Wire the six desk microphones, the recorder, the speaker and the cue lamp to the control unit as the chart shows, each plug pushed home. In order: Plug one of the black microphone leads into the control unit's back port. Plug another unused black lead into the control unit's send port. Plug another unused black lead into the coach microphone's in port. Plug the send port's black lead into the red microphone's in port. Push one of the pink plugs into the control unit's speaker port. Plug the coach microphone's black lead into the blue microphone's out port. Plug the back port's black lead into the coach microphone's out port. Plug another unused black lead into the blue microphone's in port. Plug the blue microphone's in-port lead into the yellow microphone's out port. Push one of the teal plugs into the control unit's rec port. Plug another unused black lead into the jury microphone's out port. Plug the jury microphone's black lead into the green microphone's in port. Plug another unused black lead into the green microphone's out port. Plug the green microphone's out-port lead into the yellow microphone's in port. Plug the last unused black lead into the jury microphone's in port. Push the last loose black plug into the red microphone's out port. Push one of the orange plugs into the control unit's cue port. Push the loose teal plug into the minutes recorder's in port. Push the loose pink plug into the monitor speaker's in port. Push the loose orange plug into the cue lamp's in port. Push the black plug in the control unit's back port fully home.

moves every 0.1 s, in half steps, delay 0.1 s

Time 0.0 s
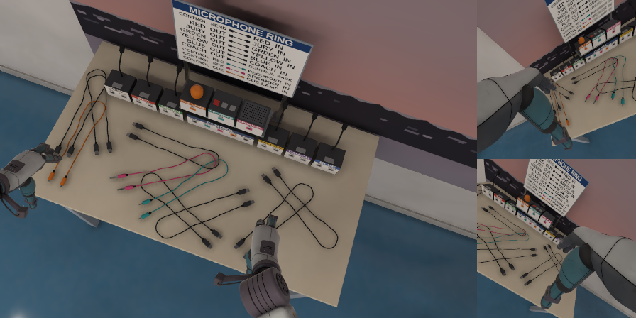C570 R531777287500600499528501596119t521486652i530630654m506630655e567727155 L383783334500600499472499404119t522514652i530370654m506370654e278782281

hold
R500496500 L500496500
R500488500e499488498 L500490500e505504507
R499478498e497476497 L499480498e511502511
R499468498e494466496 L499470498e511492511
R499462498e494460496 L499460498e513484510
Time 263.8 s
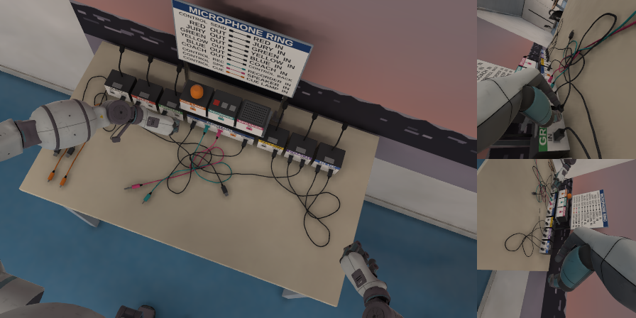C570 R612800285553571545435500576021t521529653i522586655m509554593e591694150 L461856412530584546407514534002t518459653i525429655m509444578e339762343

hold
L500500500
hold
hold
hold
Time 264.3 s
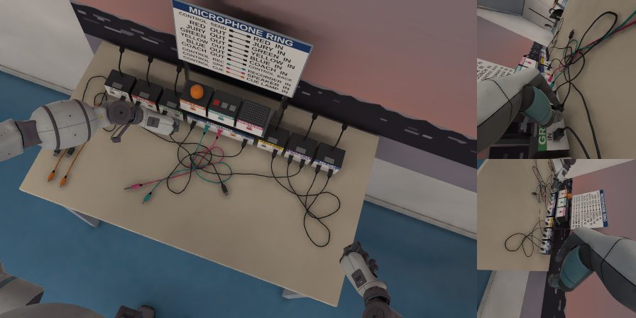C570 R612800285553571546435500576021t521529653i522586655m509554593e591694150 L462856412530584546407515534003t519459653i524428655m509444578e339762343

hold
hold
hold
Lt501491498i502509497
hold
hold
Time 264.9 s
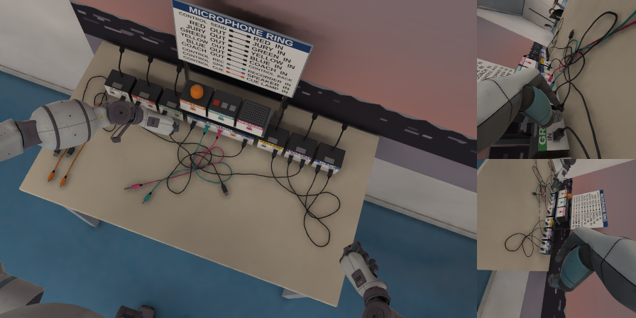C570 R612800285553571546435500576021t521529653i522586655m509554593e591694150 L462856412530584546407514534003t519460653i525428655m509444578e339762343

hold
hold
hold
hold
L503500501500502506500
L505500507502502510500
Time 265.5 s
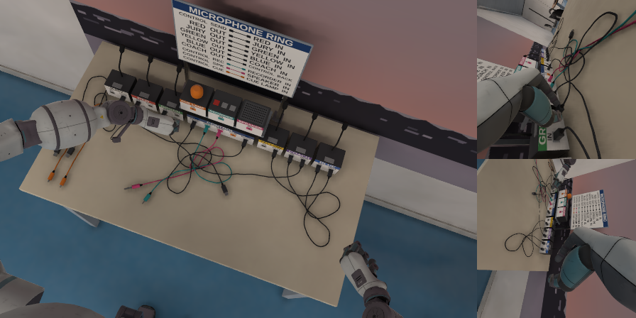C570 R611800285553571545435500576021t521529653i522586655m509554593e591694150 L461857412529584545407513534003t519460653i525428655m509444578e340761344

L507498514501502508500t501490497i501509497
L506502515t501491497i501508497
L506502517501500502500
L504500516t501491498
hold
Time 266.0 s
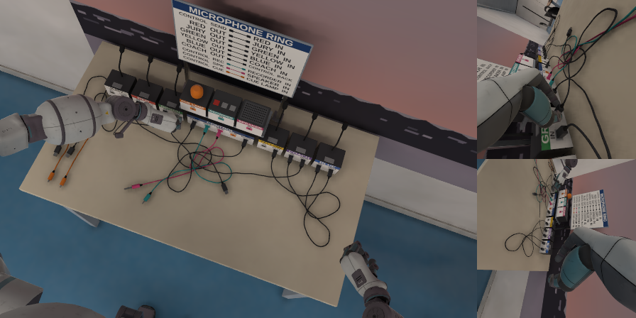C570 R612800285553571545435500576021t521529653i522586655m509554593e591694150 L463857415526585546407509535003t519459653i525428655m509444578e344759346

Li501509498
Lt501489497i501511497
Lt501487496i501513496
Lt502485496i502515495
Lt502483495i503516494
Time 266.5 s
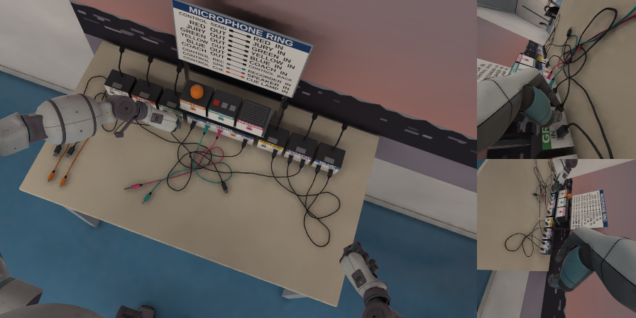C570 R612800285553571546435500576021t521529653i522586655m509554593e591694150 L463857416526585546407509535002t519459653i524428655m509444578e344759346

Lt502482494i503518493
hold
L501500504
Li503517494
hold
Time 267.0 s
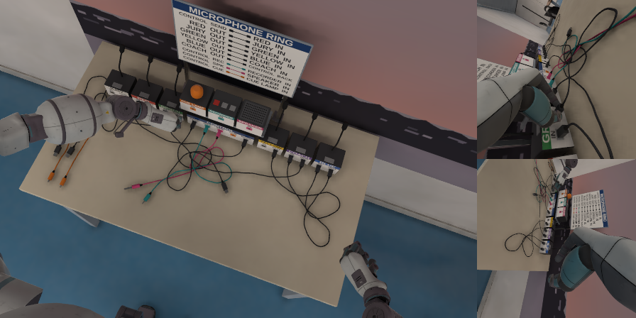C570 R612800285553571546435500576021t521529653i522586655m509554593e591694150 L463857416526585546407509535002t519459653i524429655m509444578e344759346

hold
hold
L501500508
L502502512t503473490i504525489m500500501
L504502516t504467487i506531485
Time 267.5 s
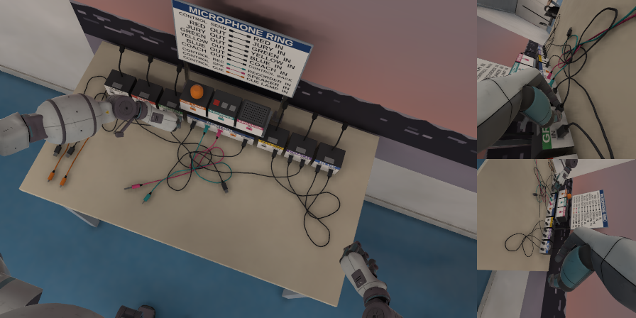C570 R611800285553571546435500576021t521529653i522586655m509554593e591694150 L463857416526585546407509535002t520459653i528429655m509444578e344760346

L506502517i502531485
L508502516
L507502519t504467487
L507502519
Lt506466486
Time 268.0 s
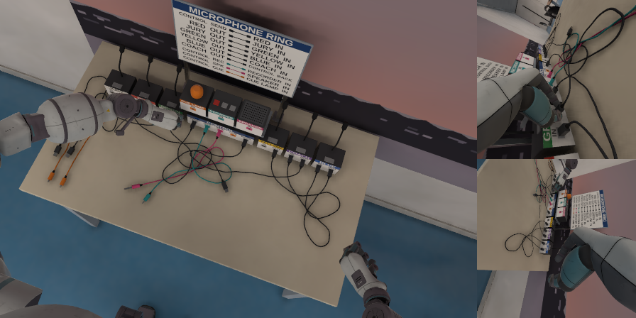C570 R611800284553571546435500576021t521529653i522586655m509554593e591694150 L463857417526585545407509535002t519459653i525430654m509444579e346760347

hold
hold
hold
L502500506t505469488i505529487
L501500502t504472490i504526489
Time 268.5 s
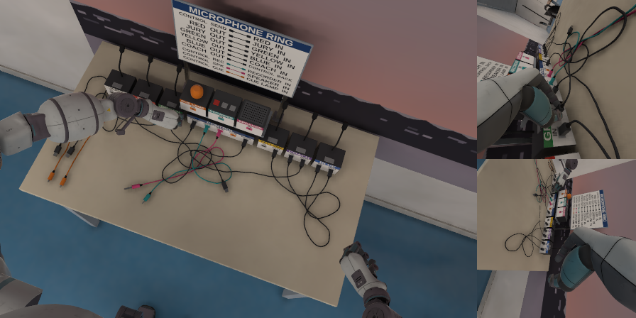C570 R611800285553571546435500576021t521529653i522586655m509554593e591694150 L464857418525585546407509535002t519459653i525430654m509444579e346760347

L499500496t505475491i504523490
L497498492t504477492i503522491
Lt504479493i501520492
Lt504480494
Lt506480494i503519493
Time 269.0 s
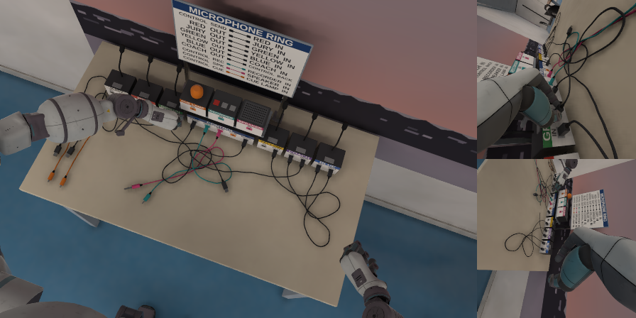C570 R612800285553571545435500576021t521529653i522586655m509554593e591694150 L464857417525585546407509535002t518459653i524429655m509444579e345760347

Lt506481494i503518493
L500500500
hold
L499498498
hold
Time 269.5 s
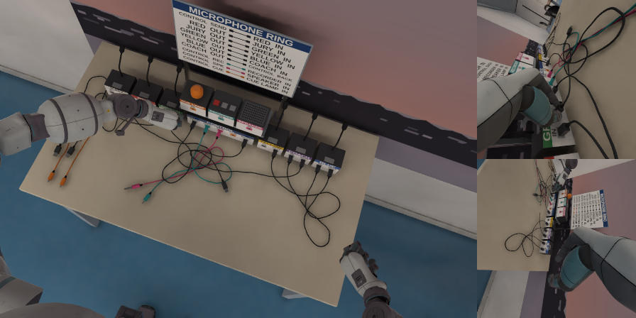C570 R612800285553571545435500576021t521529653i522586655m509554593e591694150 L464857418526585546407509535002t518459653i524429655m509444579e345760347

L500500500
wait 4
Lt506479493i504521492
Lt505485496i503515495m500500499
hold
Lt504483495i502517494
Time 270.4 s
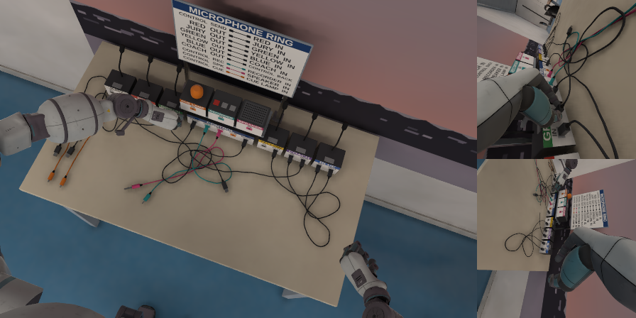C570 R612800285553571545435500576021t521529653i522586655m509554593e591694150 L464857418526585546407509535002t518459653i525429655m509444578e345760347

Lt504484495i501515494
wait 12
Re499512492
Re500518487
Re500526483
Re499536475
Re499542473
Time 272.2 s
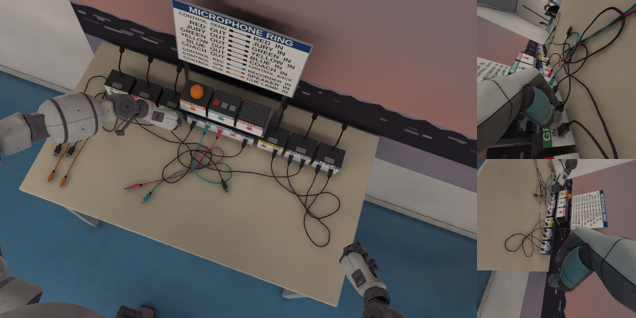C570 R611800285553571546435500576021t521529653i522586655m509554593e591696148 L464857418526585546407509535002t518459653i524429655m509444578e345760347

Re499542473
Re499536479 Lt504483495i503517494
Re498528484 Lt505484496i503516495
Re497526486 Lt504483495i503517494
Re497526486 Lt504484496i502516495
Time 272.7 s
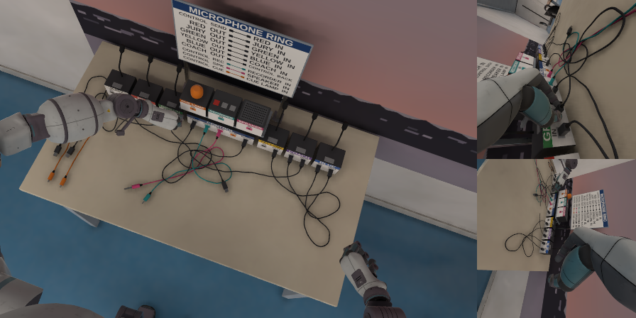C570 R612800285554571545435500576021t521529653i522586655m509554593e590705143 L464857418526585546407509535002t519459653i525429655m509444578e345760347

Re497526486
Re497526486 Lt505483495i503517493
Re498526488 Lt504484495i503516494
Re498526488 Li503515494
R496502501t500502500i500497500e498526490 Lt502489498i501510497
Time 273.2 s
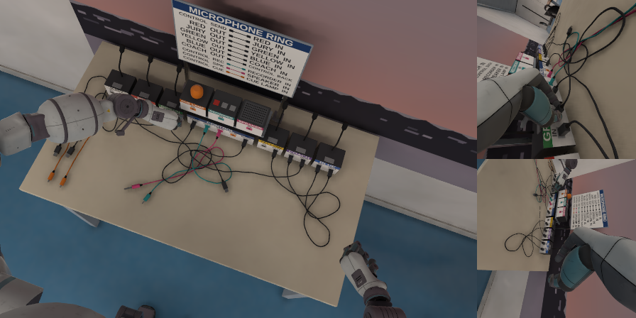C570 R612800285554571545435500576021t521529653i522586655m509554593e589712140 L464857418526585546407509535002t518459653i525429655m509444578e345760347

R484506510500504500500t500505500i501495500e503530497 L499498496t501498499i500502499
R472510517499508503500i501495500e506540500 L498498494t500501500i499500500
R465512526501512502500t500504500 Li500500499
R460516530501516502500t500499500i500499500 L499498496t500501500i500500499
R456518531501516502500t500505499i500493498m500500499 L499496498
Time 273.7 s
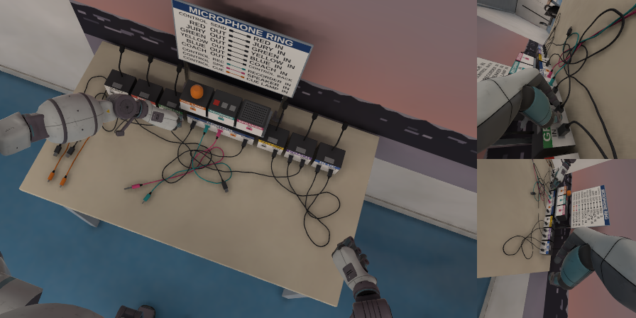C570 R605803290556572541441500581013t522534653i523581655m509554593e591723141 L463857417526585546407509535006t518461653i524427655m509444578e345760346

R449518536501518502500t500501500i500499500m499500500 L499492498t501504500i500497500
R434524546501522502500t500501500i500498500 L498484494t502505500i499492500m500501505
R421530557501528502500t500508498i501492498m500500497 L494478485t502503500
R413532564501530504500t500499500i500501500m501500500 L484466474500498500500t502500500i499496500m500501509
R409534565501532504500t500498501i499505501m500500501 L471456462502496499500m500500504
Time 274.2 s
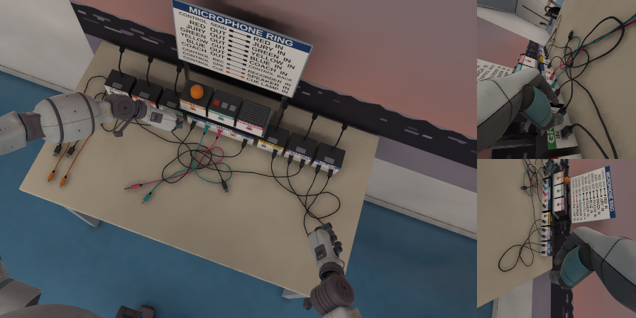C570 R588810302562573529460498592004t522539652i524574653m509554591e601731161 L462852414525585546407509534013t520465653i523419654m509445584e341755346

R408534564503532503500 L454450451504492500500t501499500m500500503
R411534560503530501500 L443452449504488500500m500500503
R430528547501524502500e520514653 L449458459504490500500e457414488
R449522534501518502500 L461470470503492501500m499500503e479424495
R459518528500514500500 L469480473501494502500m499500503e501414504
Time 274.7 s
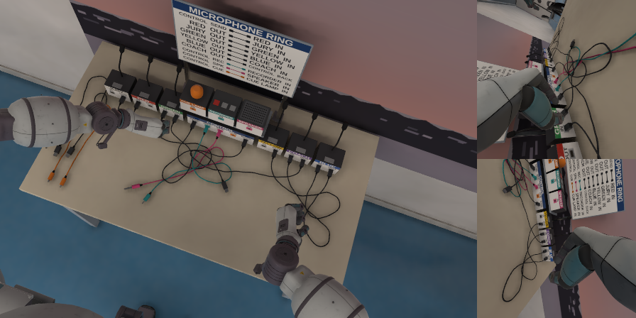C570 R569817315565574515483495598011t521535653i523580655m508555593e609735199 L450841403521583552404508527012t521465653i523419654m509445590e330733344

R461516527498514501500 L472474476502494499500
R462516529499514503500 L468474478503492501500m500500502
R460518530501514502500 L460478478503492501500e512416498
R456518531502516499500 L457474482503490503500m500500501e480452482
R453518530500516500500 L454482479503490503500e455488472
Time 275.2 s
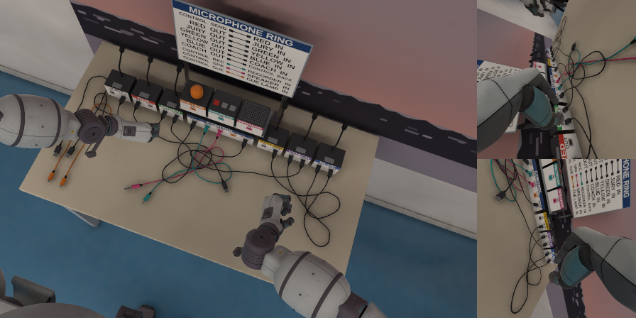C570 R559821322566575507496494600011t521535653i523580655m508555593e607739222 L441835397517581556402507520012t521465653i523419654m508446592e330712343

R449516536500516500500 L449478478503490503500e442496464
R441522541501520502500 L438476476505488502500e424504451
R434526548503524501500 L428472478505486502500e413512438
R425528557503528501500 L414472480507484502500e404518424
R416532563503530501500 L404472482507484502500e396530408
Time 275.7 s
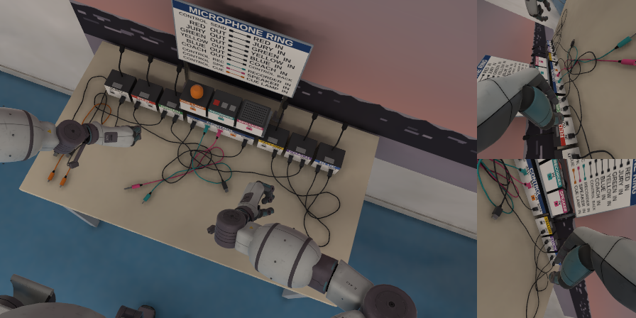C570 R544827333565576495516493598011t521535653i523580655m508555593e597748251 L424827392509579561400504509012t521465653i523419654m508446593e310714329

R408536564503532501500 L395474481508482504500e396540398
R411534565504532500500 L393470482508482504500e398544386
R422534554503532501500 L392472480508482504500e406556377
R438528546504534500500 L397470480510482503500e414566370
R456524536504536500500e426512576 L401472479508482504500
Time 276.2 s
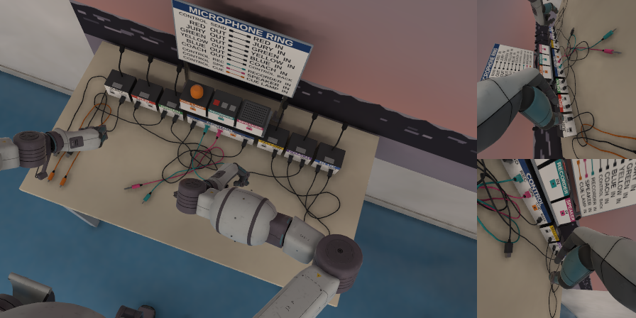C570 R523836347560577479544490589011t521535653i523580655m508555593e575763279 L396820387497574567400502493012t521465653i523419654m508446593e285727298

R470524524504536500500e434460582 L407476479506484504500e445562380
R482514521506538500500e439428582 L422476486506486504500e462538403
R485516518504540500500e439438571 L436486489504490505500e474516431
R485520516503540501500e440458558 L462492495503494503500e487506460
R485516518504538500500e443468549
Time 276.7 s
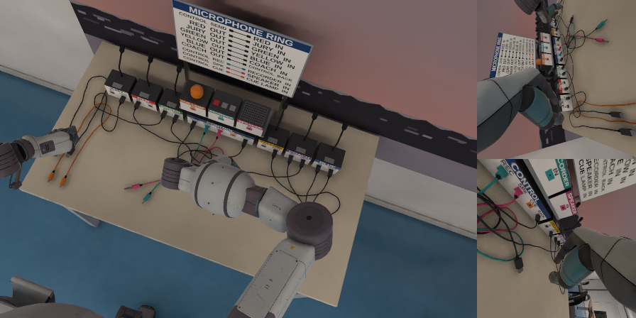C570 R517841351550578463572487568011t522535653i523580655m508555593e558752298 L378815383488571569401500483012t521465653i523419654m508446593e276736277

R487518517504538500500e445478542
R487520516504538499500e447488536
R487522516504534499500e451500529
R485532512502528499500e459516522
R487544511502522499500e459520517
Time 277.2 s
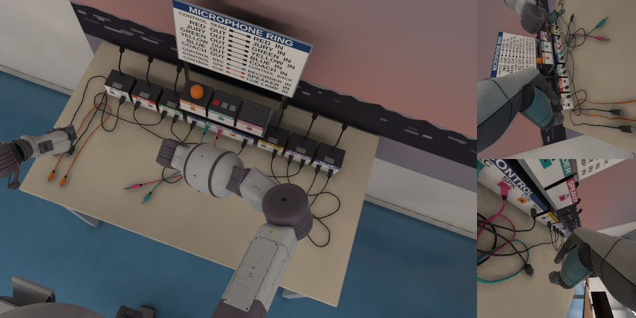C570 R513847355537579452589484542011t522535653i523580655m508555593e545751307 L378815384487571569402500483012t521465653i523419654m508446593e276736277

R487550511502516499500e456514518
R490542512502510499500e463510516
R491538505503508501500e475516507
R494524502e488516502
R501506504502502499500
